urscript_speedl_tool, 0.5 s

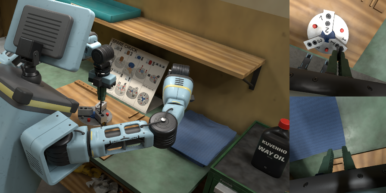R 203 731 1118, 0 100 -1, -65 0 -76, 22. L -112 703 1165, 1 100 3, 88 0 -47, 6. Base. Camera 893, 6 50 86, 99 -11 0

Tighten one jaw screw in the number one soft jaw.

speedl(in_tool([0.000, 0.000, 0.000, 0.00, 0.00, 0.00]), a=5) # right
rq_move(204) # right
speedl(in_tool([-0.001, -0.004, 0.010, 0.04, 0.00, -1.15]), a=5) # left
rq_move(255) # left
set_base([0.000, 0.000, 0.000])
